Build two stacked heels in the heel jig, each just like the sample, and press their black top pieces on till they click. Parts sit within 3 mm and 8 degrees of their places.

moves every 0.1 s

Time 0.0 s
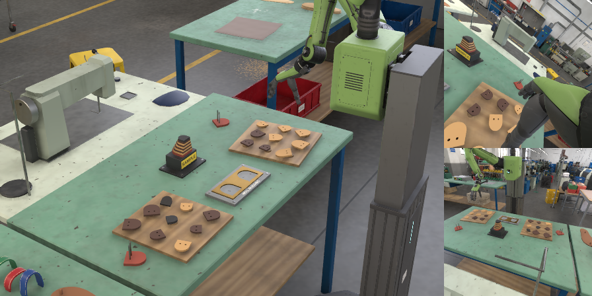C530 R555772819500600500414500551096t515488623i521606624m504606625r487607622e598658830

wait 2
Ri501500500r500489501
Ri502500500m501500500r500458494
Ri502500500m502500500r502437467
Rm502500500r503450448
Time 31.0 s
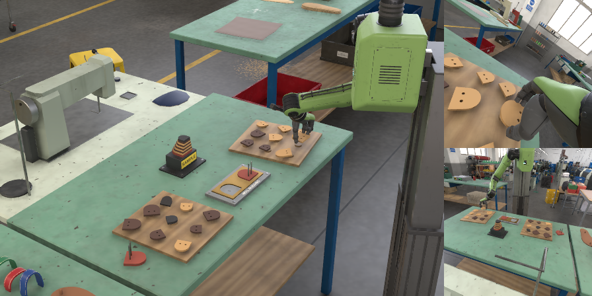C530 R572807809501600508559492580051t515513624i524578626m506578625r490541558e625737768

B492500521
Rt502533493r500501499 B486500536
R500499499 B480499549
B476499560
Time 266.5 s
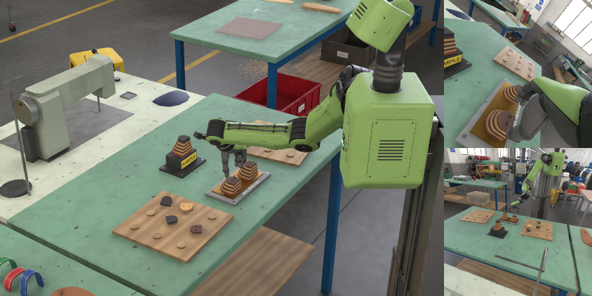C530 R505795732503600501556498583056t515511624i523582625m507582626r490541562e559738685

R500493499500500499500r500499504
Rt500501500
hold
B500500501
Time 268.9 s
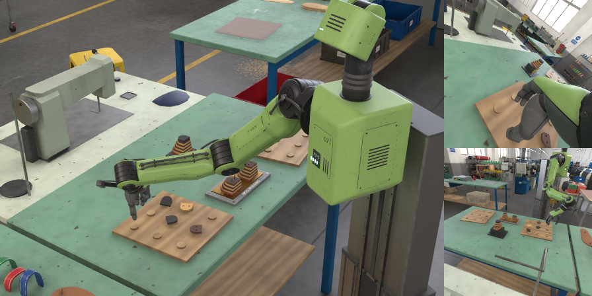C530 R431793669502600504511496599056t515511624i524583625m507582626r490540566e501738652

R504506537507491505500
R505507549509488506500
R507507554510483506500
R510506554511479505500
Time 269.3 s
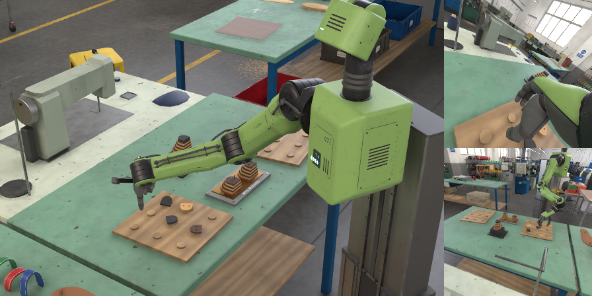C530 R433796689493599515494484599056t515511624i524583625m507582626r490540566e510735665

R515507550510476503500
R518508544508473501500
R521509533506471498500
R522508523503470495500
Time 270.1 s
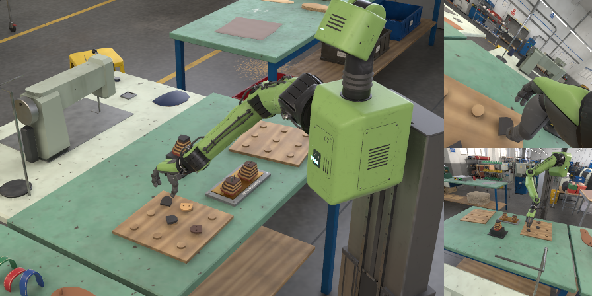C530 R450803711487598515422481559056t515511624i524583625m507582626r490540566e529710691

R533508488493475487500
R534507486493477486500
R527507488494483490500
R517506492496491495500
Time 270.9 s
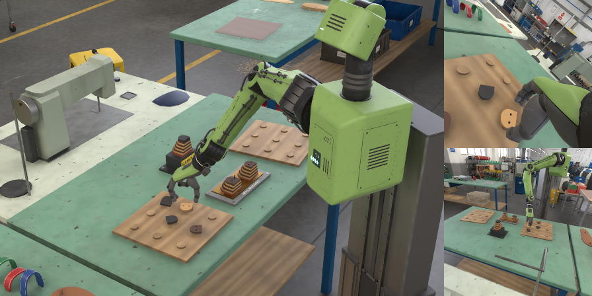C530 R465808705504600503404503528056t515511624i524583625m507582626r490540566e529699695

hold
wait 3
R501508500499499502500
R502517500499498504500
R502518500499499504500
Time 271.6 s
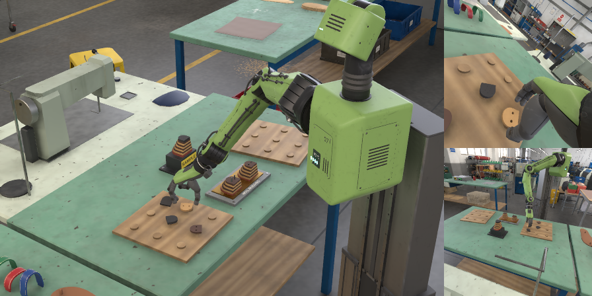C530 R466811705501600502404501526056t515511624i524583625m507582626r490540566e533705694

R500513500499499503500
R499507500
R499503499500500501500
hold
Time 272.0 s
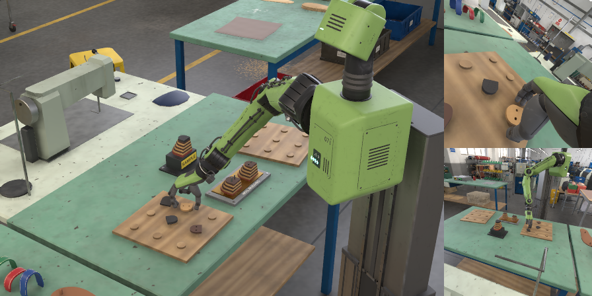C530 R466815705498600501403498525056t515511624i524583625m507582626r490540566e536711692

hold
Rt500504500i500496500m500495500
R501500500500500500500t500505500i500495500
Rt500505500i500495500m500495500
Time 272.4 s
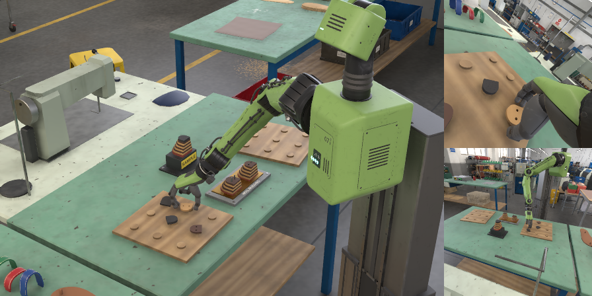C530 R466815705498600501403498526050t515514624i524579625m507578626r490540566e536711692

Rt500504500i500495500m500494500
R500499500t500504500i500495500m500494500
Rt500504500i500495500m500494500
Rt500500499i500495500m500494500
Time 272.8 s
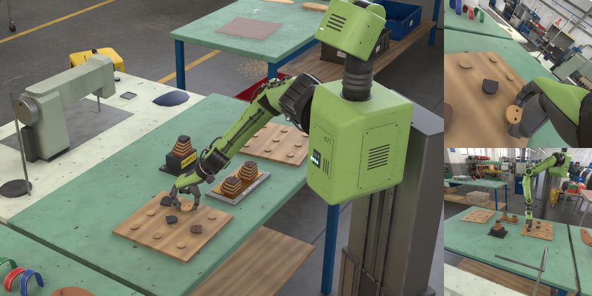C530 R466815705498600501403498526040t515518625i524573625m507573626r490540566e536711692

Rt500499500i500495500m500500499
Ri500495500
Ri500495500
Rt500502500i500499500
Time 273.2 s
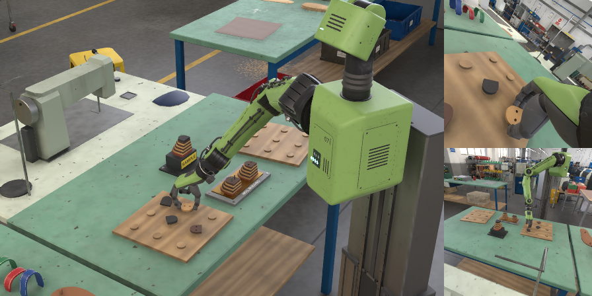C530 R466815705498600501403498526039t515516625i524568626m507572625r490540566e536711692

Rt501514498i499495499m499494499r500500499
Rt502526494i499490497m499489497r500500497
R500499500t503533491i498484495m499485495
R500495500500500499500t503531491r500500497
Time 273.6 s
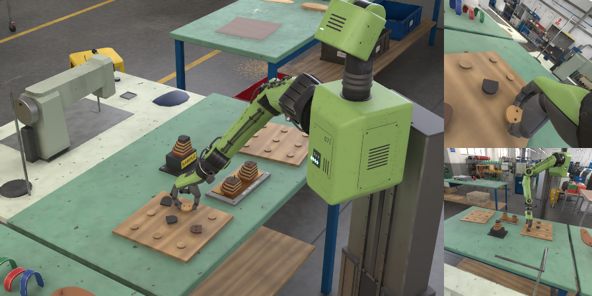C530 R466815705498600501403498526035t515519624i524568626m506570625r490540564e536711692

R497489501500502499500t503532491i498482495m500485495r500500497
R484482507502509501500i498482494
R472478513505517505500r500500497
R467480516506524509500
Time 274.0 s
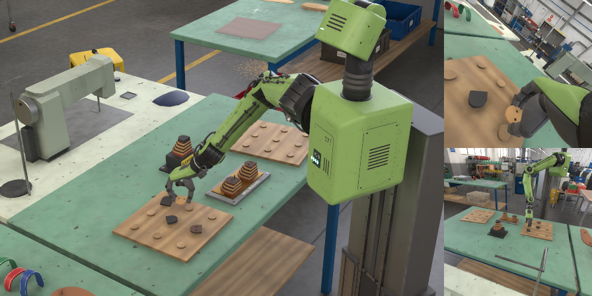C530 R459808708496600504408494538034t515519625i524567625m507569625r490540560e531705694

R469485517506527512500t503533490r500501497
R474489515506528512500
R477490511505528511500
R478491505503529510500i497484495r500501498
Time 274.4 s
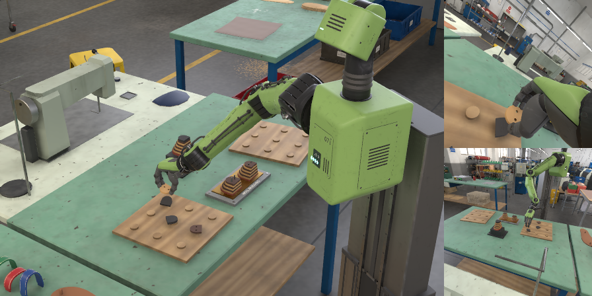C530 R448803715484597517433477570034t515519625i524567625m507569625r490541557e529714689

R478491499501530509500
R480490491499530507500
R482490483498530505500
R484490474496530503500
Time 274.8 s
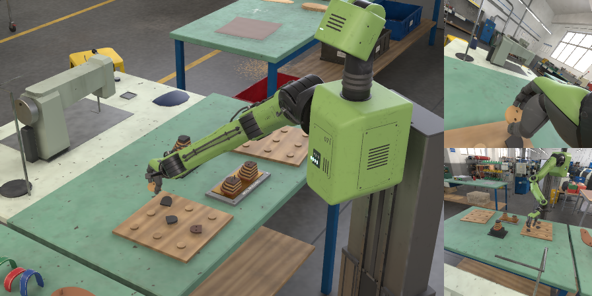C530 R439799712482596524473472592034t515519624i523567625m507569625r490542556e521727678

R486490464493529502500
R489491454491527499500
R492492446490525496500
R495493443489521494500
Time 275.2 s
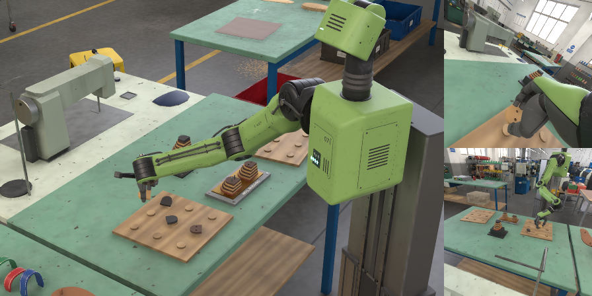C530 R434796692492598517513484598034t515519624i523567625m507569625r490542556e507735663

R496493446490517494500
R498493459492511495500
R499494473495507496500
R500497487
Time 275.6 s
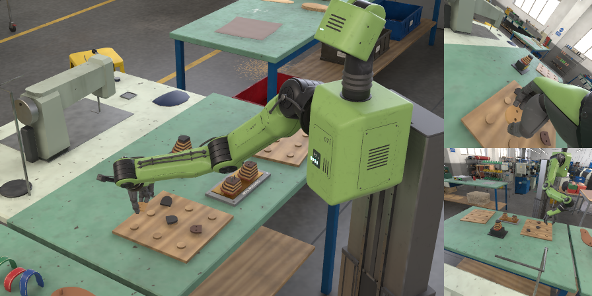C530 R433793674501600506530494595034t515519624i523567625m507569625r490542556e498736651

R500500496499501499500
hold
hold
hold
hold
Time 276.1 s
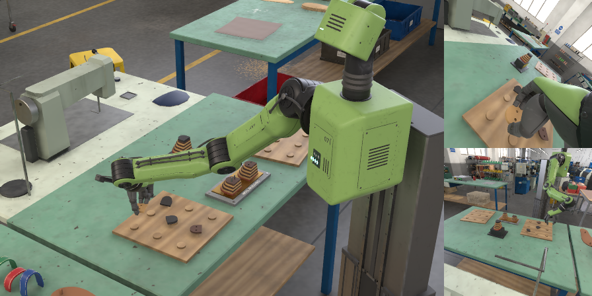C530 R433793672502600505531494595034t515519624i523567625m507569625r490542556e498736650

B498500496
B491500485
B482500468
R503499503 B474501451
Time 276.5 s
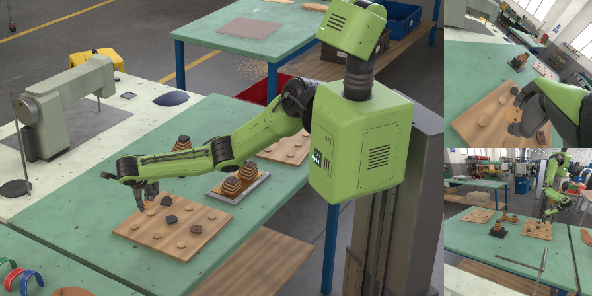C530 R439793679503600505535494594034t515519624i523567625m507569625r490542556e504736655

B468502437
B464502431
B463503430
R499499498 B464503432
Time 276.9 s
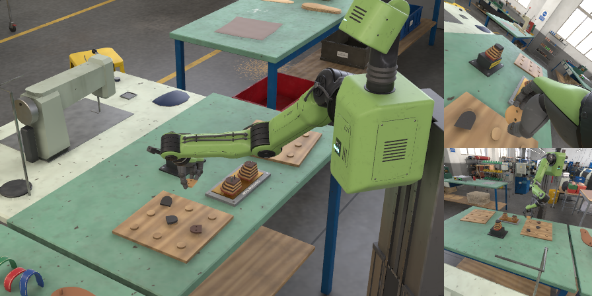C530 R475793712503600504552495585034t515519624i523567625m507569625r490542556e533736675

B468502440
B474502453
B481501466
R498500498 B490501484
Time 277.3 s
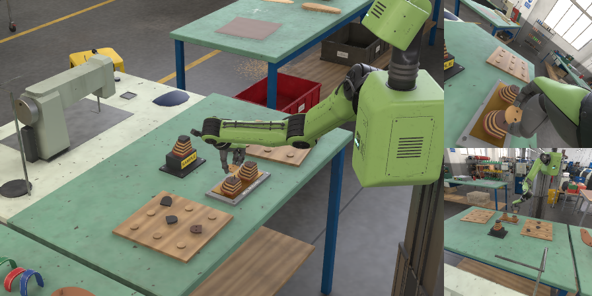C530 R507793731503600504565495576034t515519624i523567625m507569625r490542556e557736685

R497500497
hold
hold
hold
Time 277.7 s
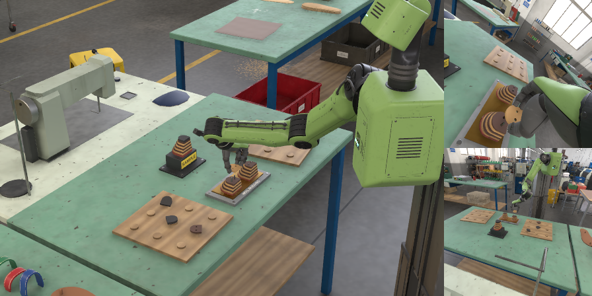C530 R507793731504600504565494576034t515519624i523567625m507569625r490542556e559736686

hold
R500508502499500501500
R497517503499500502500
R497518503499500502500
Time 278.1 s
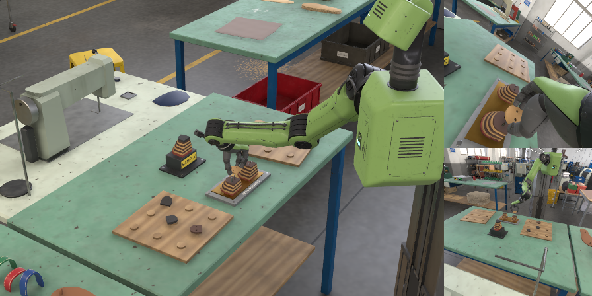C530 R507796732502600503565496576034t515519624i523567625m507569625r490542556e558736685

R498513503499500502500t502533490r500501500
R500507502
hold
hold
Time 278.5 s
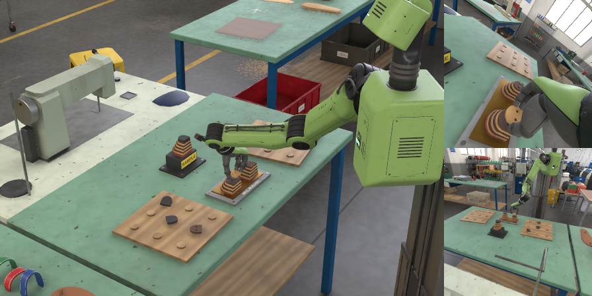C530 R506800733501600502565498576034t514519624i523567625m507570625r490543556e557736684

hold
R498501500
R498502500499501501500
hold
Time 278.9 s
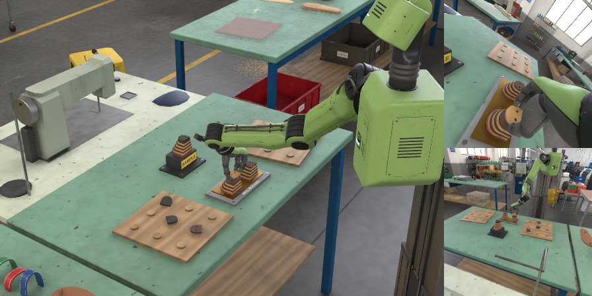C530 R506801733500600502565499576034t514519624i523567625m507570625r490543556e556736684

R500501500
R500502500
R500503500
R500503500
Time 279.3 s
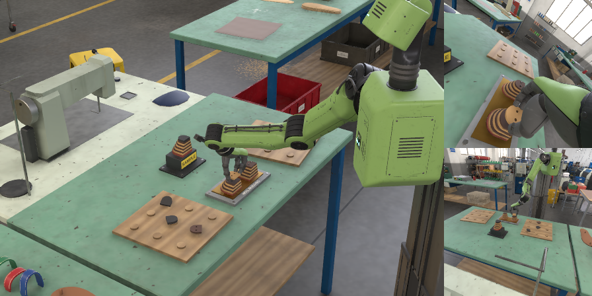C530 R506802733500600501566499575034t514519624i523567625m507570625r490543556e555736684

R500503500
hold
R500501499500500500500
hold
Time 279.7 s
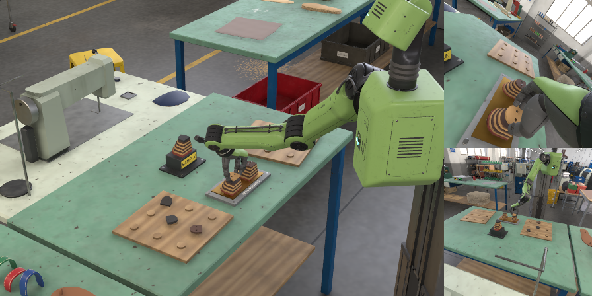C530 R506803732500600501566500575034t514519624i523567625m507570625r490543556e555736683

R500500500
hold
R500504500499500500500
R500508500
R500507500
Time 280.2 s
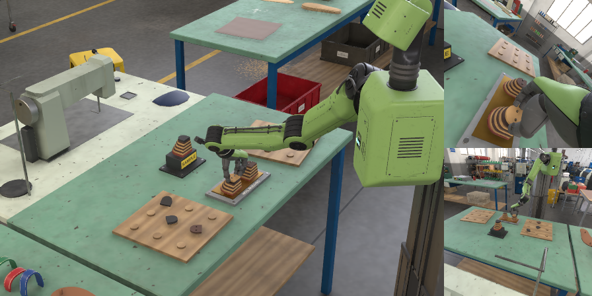C530 R506804733500600500566500575034t514519624i523567625m507570625r490543556e554736683

hold
hold
R500500499500500500500
hold
hold
R500500500
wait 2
Rt502517497i499492498m499493498
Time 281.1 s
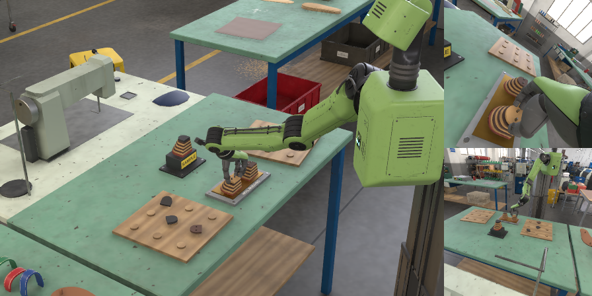C530 R506805732499600500566501575034t514519624i523567625m507570625r490543556e554736683

Rt501500500i500499500m500499500
Rt500499500i500501500m500501500
R500499500t499498500i500503500m500503500
Rt499497500i500504500m500504500
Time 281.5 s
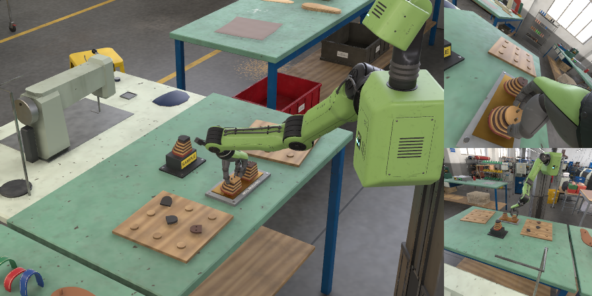C530 R506805733499600500566501575039t515516625i523569626m507571625r490543556e554736683

R500497500t500494500i500510500m500508500r500499502
R501488498502500499500i500510500m500508500r500498506
R504478496503499498500t501498500r500497507
R511478488504496497500t501501500r500498506
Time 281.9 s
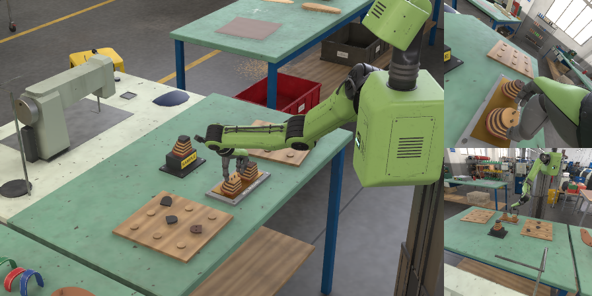C530 R506800732501600502565498576054t515511625i523580626m506580625r490541561e557736684

R520484479505492496500r500500504
R527487472505491496500r500500503
R528488471504491497500
R518493481
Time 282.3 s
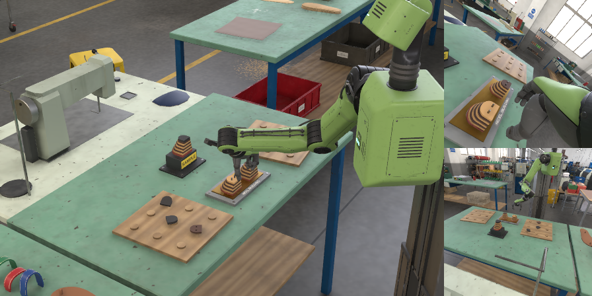C530 R517794722505599510555489583053t515512625i523580626m506581625r490540566e574741687

R506498493
R499501499499500499500
hold
hold
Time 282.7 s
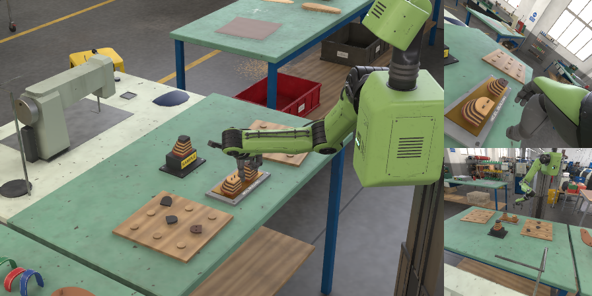C530 R518793720506599510554488584053t515512625i523580626m506581625r490540566e575742687

B500500501
B500500509
B500500524
B500500540
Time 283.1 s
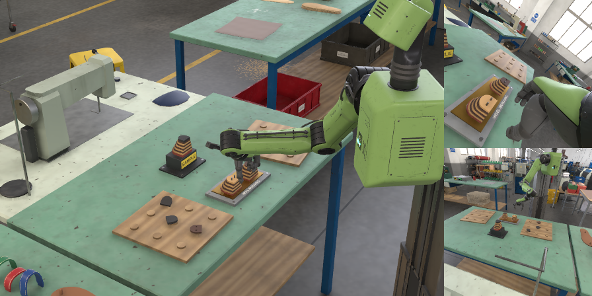C530 R515793717505599510551489585053t515513625i523580626m506581625r490540566e572742685

R498499499 B500500553
R499499498 B500500563
B500500568
B500500568
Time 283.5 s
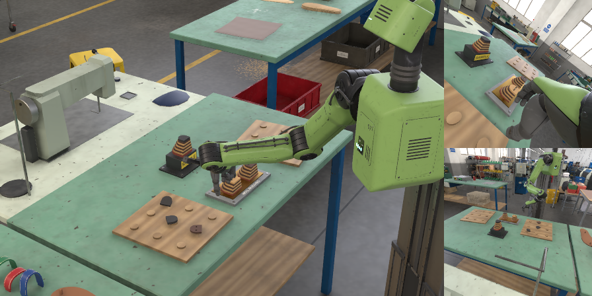C530 R493793697503599511535489593053t515513625i523580626m506581625r490540566e556742677

B499500564
B499500556
B499500544
B499500528
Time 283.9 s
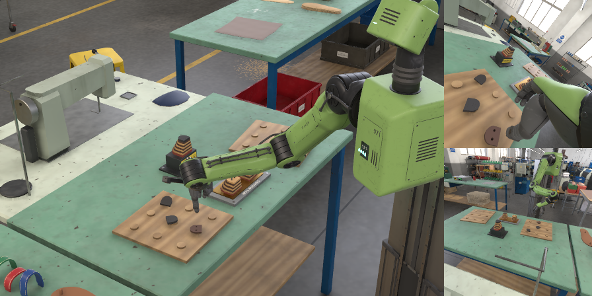C530 R477793676502599511519489598053t515513625i523580626m506581625r490540566e543742666

R500500501 B499500512
R501500502
hold
hold
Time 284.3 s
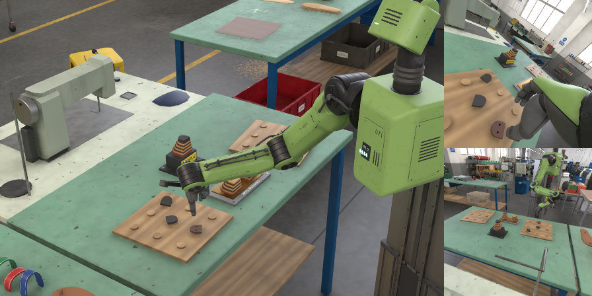C530 R476793674501599512517488598053t515513625i523580626m506581625r490540566e541742665

hold
hold
R499517500498500500500
R498535502496500500500
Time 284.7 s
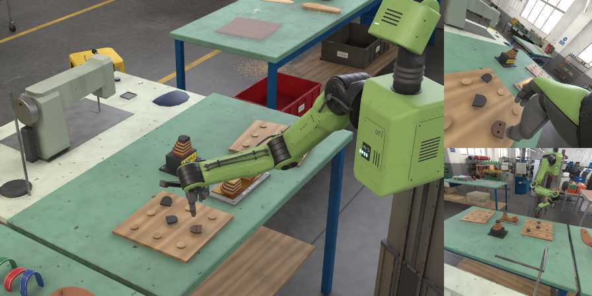C530 R476796674501599510517490598053t515513625i523580626m506581625r490540566e542742664

R498542501495500501500
R499539500495500501500
R500531500496500501500
R501522500497500501500
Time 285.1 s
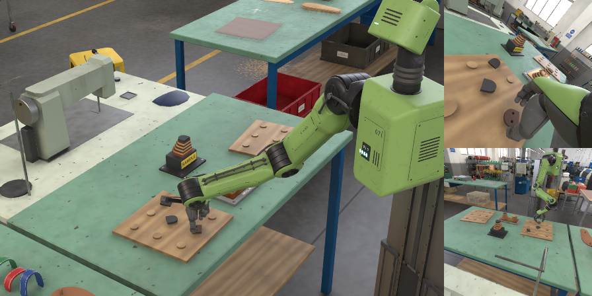C530 R475812674501600503517497598053t515513625i523580626m506581625r490540566e541745659

R501511500
hold
R500500500
hold
Rt500504500i500496500m500496500
